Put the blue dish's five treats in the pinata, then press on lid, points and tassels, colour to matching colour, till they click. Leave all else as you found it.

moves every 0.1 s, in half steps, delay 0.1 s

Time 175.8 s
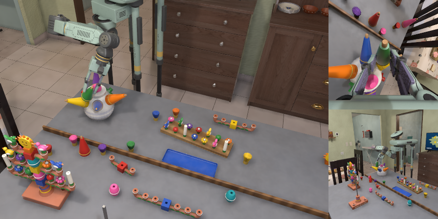C541 R423707527461587471413455482035e372664596

R578502608536422512500
R572510606534424511500
R569516603534424511500
R567520597532422512500e519502486
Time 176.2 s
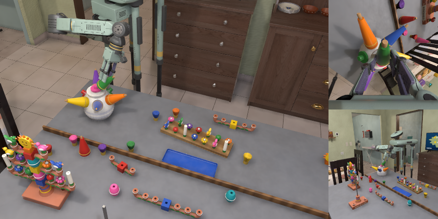C541 R438707549469591472444458428035e373663596

R558526592532420512500
R548530581531422514500
R534536565531420514500
R520540547531422514500
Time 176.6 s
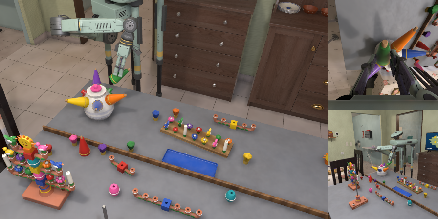C541 R451712569474593476499474403035e377665592

R501546524529428514500e495524490
R484550502525434514500e483522500
R471546486517452511500
R468540479512470507500
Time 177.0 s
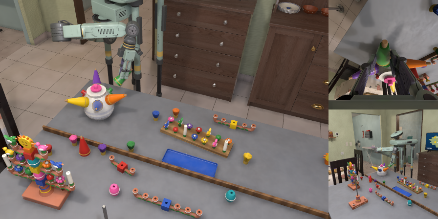C541 R451721575476595481551496414035e376671589

R471530476506486502500e473508513
R478520480502496501500e479482522
R487510490e489480517
hold
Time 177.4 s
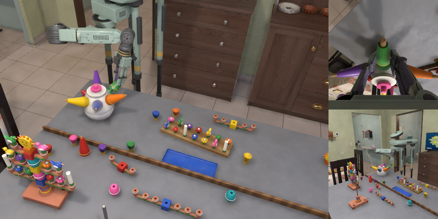C541 R446728571476595483563502423036e371673591

hold
hold
hold
R496496494499500502500
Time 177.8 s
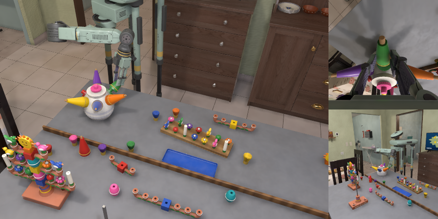C541 R446728571476596484563503423036e371673592

R500488496500500500500
R498486495501502498500
R498486495501502498500
R500490496
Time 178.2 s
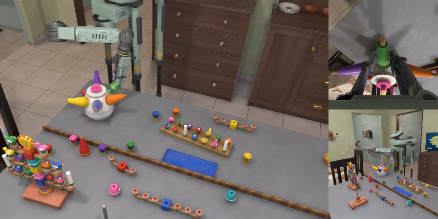C541 R445726570477596484563503422036e370672593

R501496498
hold
hold
hold
hold
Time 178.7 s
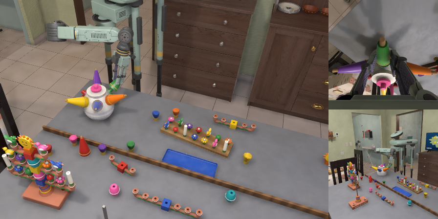C541 R445725570477596485563503422036e370672593

R502500501
R500502500
R496504499
R493506495500498500500
R495504496
R494504493
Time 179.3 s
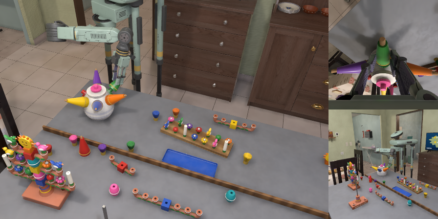C541 R445726569477596485564503423036e370672593

R492506493
R489508489
R498500499500500500500
R500500500499502502500
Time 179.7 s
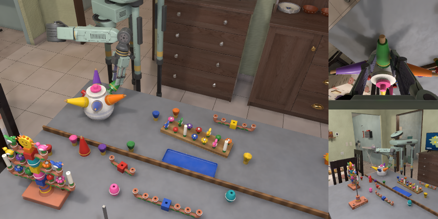C541 R445726569478596485564503423036e369673593

hold
hold
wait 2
R500498500
R501498503
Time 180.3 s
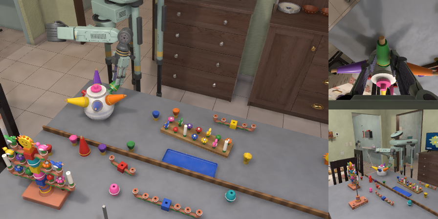C541 R445726569477596485563503423036e370672593

R503498503
hold
hold
hold
R497502497
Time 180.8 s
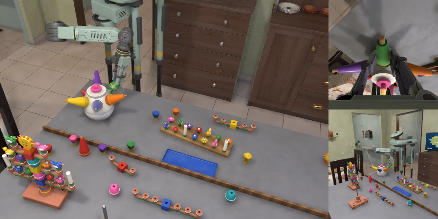C541 R445725570477596485563503423036e370672593

R493504495
R495504496
hold
hold
hold
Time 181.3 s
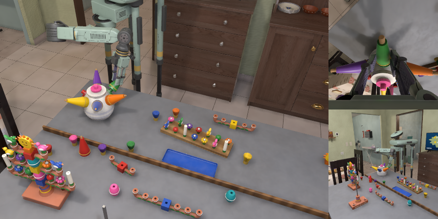C541 R444726569477596485563503423036e369673593

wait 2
R498502499499500502500
R499504497497500501500
R497506497
R495506496
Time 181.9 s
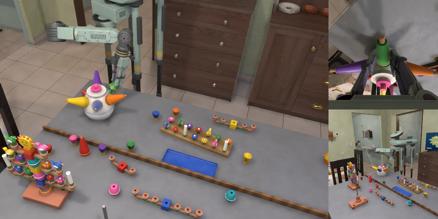C541 R444726569477596484563502423036e369672593

R494506493
R492506493
R493506495
R493504495
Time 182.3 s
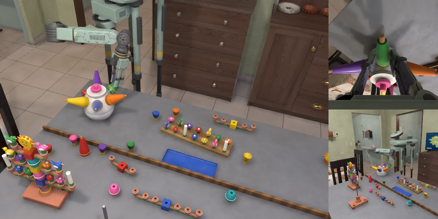C541 R443728567477596484563502423036e368673593

R495504496
R493506495
R500502500
hold
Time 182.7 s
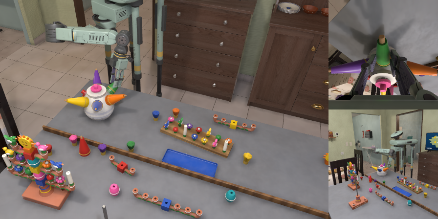C541 R442728567477596484563502423036e368674594

hold
hold
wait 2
R502500501
R503500503
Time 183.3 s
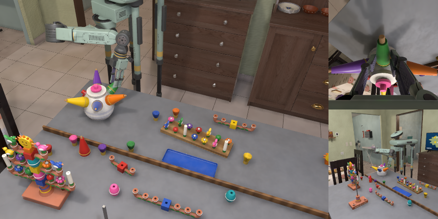C541 R442728567477596483563502423036e368674594

hold
R502500501
hold
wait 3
R497502497
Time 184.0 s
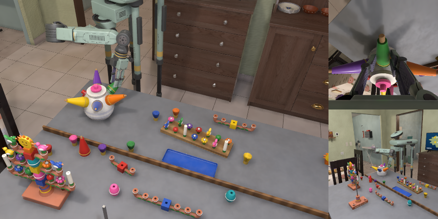C541 R443728567477596483563502423036e368673593

R495504496
R495506496
R493506495
R492508493
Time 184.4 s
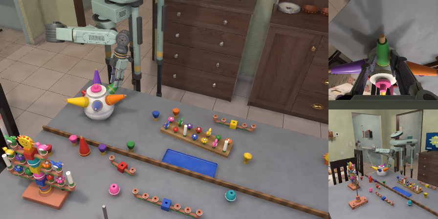C541 R442728567477596484563502423036e368674594

R490510492
R500502500500500500500
hold
hold
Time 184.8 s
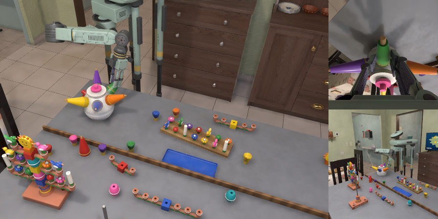C541 R442728566477596483563502423036e367674594

hold
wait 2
R503504503
R504502506
hold
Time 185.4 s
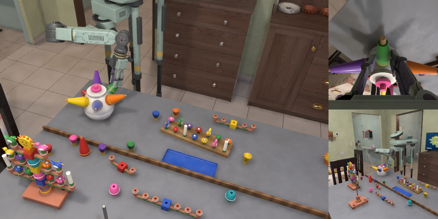C541 R442728567477596483563502423036e368674594

hold
hold
R500500500500500500500
hold
hold
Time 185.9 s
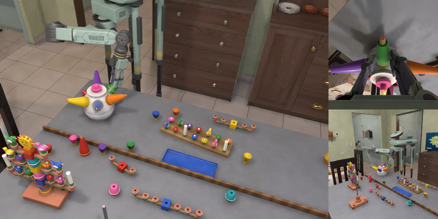C541 R442728567477596483563502423036e368673594

hold
R503502503500500500513
R505502504503500499500
hold
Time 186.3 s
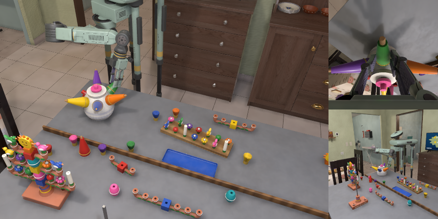C541 R442728567477596483563502423037e368673594

hold
hold
hold
R506482502500500500505
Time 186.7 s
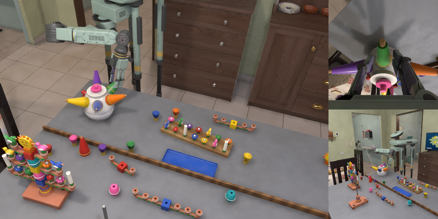C541 R443728567477596484563502423049e368674594

R510462506
R514438508501502498500
R512424503503508493508
R501426477508524475500
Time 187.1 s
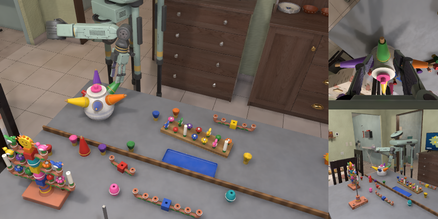C541 R445718568478596485562502422055e370670594

R483442444511542461500
R460470416508558464500
R448492398502566473500
R440504390498570482500
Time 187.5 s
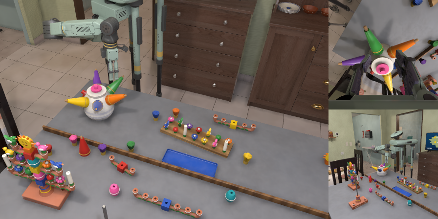C541 R440708555498600494532495405062e364671597

R439510392496566488500
R437516391495568490500
R437520391494568489500
R437524391493568491500
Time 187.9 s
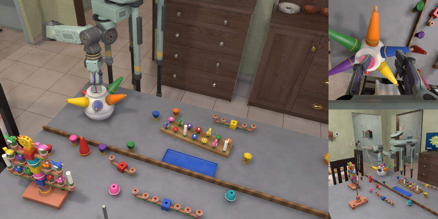C541 R427710532505600492482493402062e362674598

R440528390493568491500
R447534389492570488500
R453540391489572485500
R462554395486574481500
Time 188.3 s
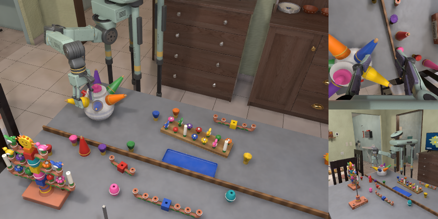C541 R415716509508599485436493424062e365677594

R473566405485568479500
R491572425486552481500
R501568449488534487500e495548490
R506552468490518494500
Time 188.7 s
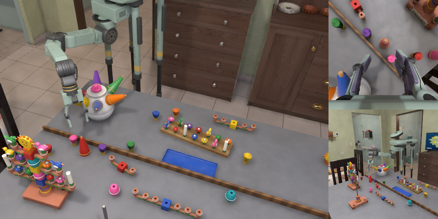C541 R411729491512595472409500459062e367685590

R505536483494508498500
R505520493
hold
hold
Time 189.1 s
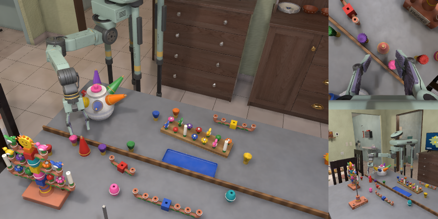C541 R411736487512594469407500464062e367691588

hold
hold
R500514494
R503532488
R507552483
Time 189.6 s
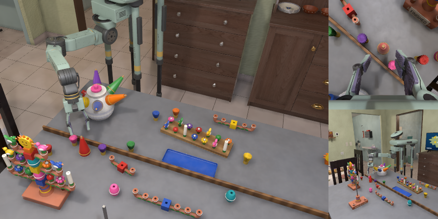C541 R411737487512594468407500464062e367691588

R508562480500500500492
R508562480
R507554481
R503540486
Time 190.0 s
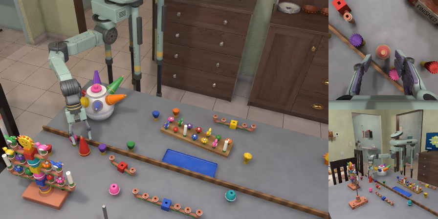C541 R413749483513594469407500464056e370698585

R504528491
R502514494
hold
hold
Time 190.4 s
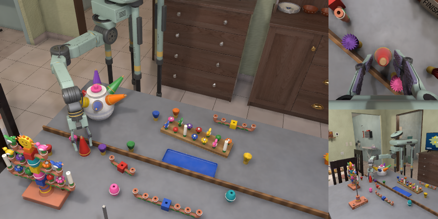C541 R414756481513594469407500464054e372701584

R499500502498500499482
hold
hold
hold
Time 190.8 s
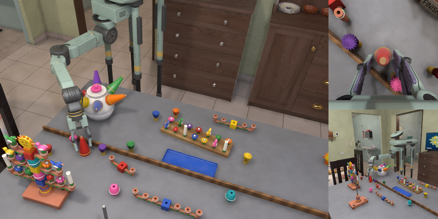C541 R414756481513594468407500464046e371701584

hold
hold
hold
hold
R500478500500502500500
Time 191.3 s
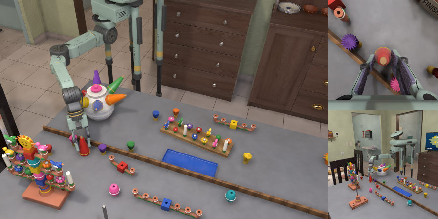C541 R414756481513594468407500464040e371701584

R499454504501506496500
R494426521503518486500
R489412539505532472500
R481402559511546457500
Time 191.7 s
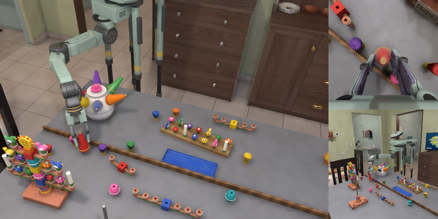C541 R413747483515593468405505470040e369697586

R477396575515558446500
R473400584519562441500
R470406591523560440500
R463416599527560442500
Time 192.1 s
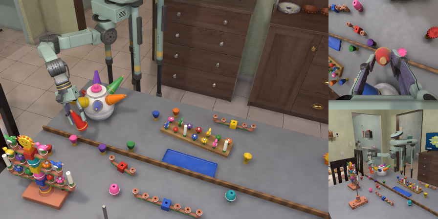C541 R409725497534587466409540510040e353692599

R456428605531560443500
R451448612531558448500
R445468618531554454500
R441488621531550460500e446526636
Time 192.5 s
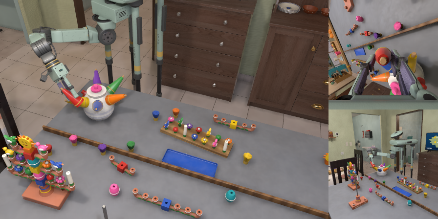C541 R400710519552577463445563554040e338693622

R442502619529546464500e461530631
R442518619534546468500
R445532618540546470500
R464550602548544476500
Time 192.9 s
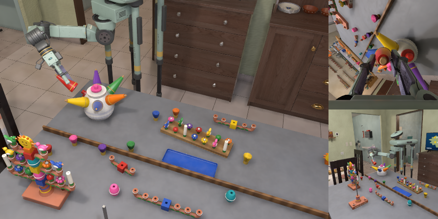C541 R387710545557571459487558581040e328698651

R486564580552538482500
R511560543542524491500
R526552517529514497500
R531536497515506500500
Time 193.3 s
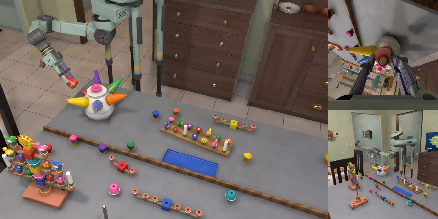C541 R384721562557576467517528594040e328697667

R526524493
R515510495
hold
R500500500
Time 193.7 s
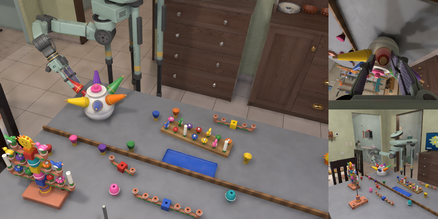C541 R389727561556578471519522596040e328695664

hold
R500500500
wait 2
R503500499
R505502498500502500500
R507506498
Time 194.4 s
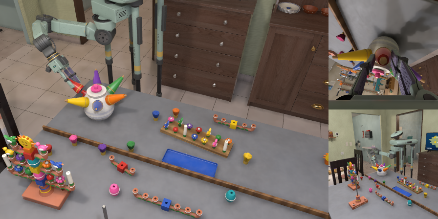C541 R390727561556578471520522596040e328695664

R507506498
R508506497
R508504497
R505504498
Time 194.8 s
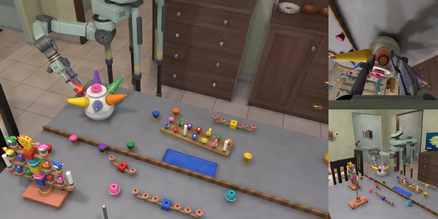C541 R391728560556578470520522595040e328695663

R505504498
R507504498
R507504498
R508506497e499508491
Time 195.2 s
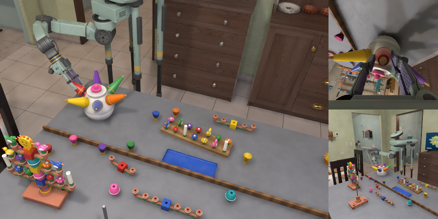C541 R392729560556578470520522595040e328695662

R510506497
R508506497
R507504498
R507504498
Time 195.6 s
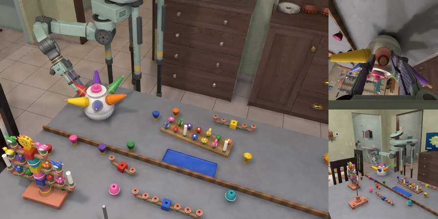C541 R394731559556578470520522595040e328696661

R508504497
R510506497
R510508495500500500500
R513508494
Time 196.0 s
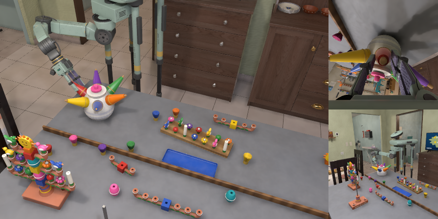C541 R394731559555578470521522595040e328696661

R500500500
hold
hold
hold
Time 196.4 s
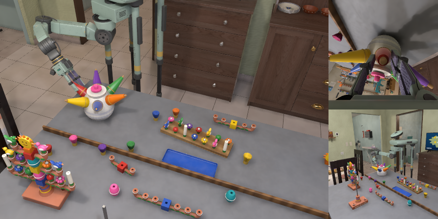C541 R394731559555578470520522595040e328695661

hold
hold
R500500500
R500498500
R497498501
hold
hold
R500498500500500500513
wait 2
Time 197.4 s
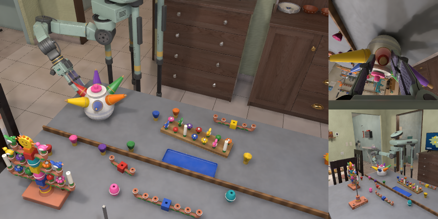C541 R394731559555578470521522595040e328696661

hold
hold
hold
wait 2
R489486506500500500505
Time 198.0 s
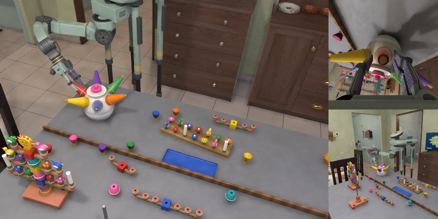C541 R394730559555578470520522595053e328695661

R476468512
R462448519
R455434517497498501505
R446430494489488511500
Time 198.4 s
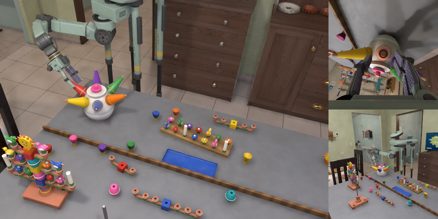C541 R390724562555578470521522595058e329694664

R444432463480478522500
R460456422470468538500
R476480387460462551500
R488500373457460560500
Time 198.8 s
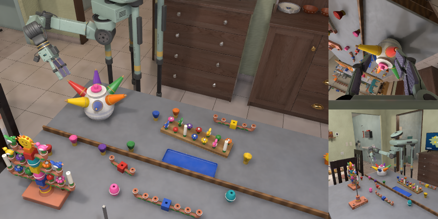C541 R379711554547582467502537593063e330688659

R491512370460462564500e519480409
R491524372466466564500e525478409
R488532373473470563500
R483540379482476562500
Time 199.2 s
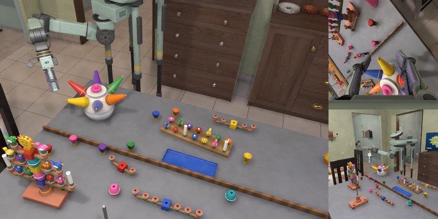C541 R376713527521586453457551574063e334682638

R476548381488482562500
R471554388495488556500
R468558391498492553500
R463564393501498552500
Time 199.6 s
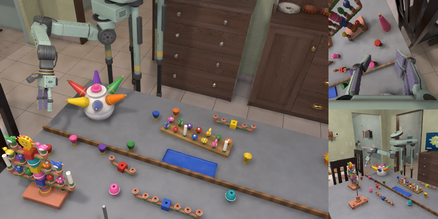C541 R371722502492585448429531563063e344678618

R463564404501502546500
R466560418501502537500
R471554437500500526500
R478542457500500515500
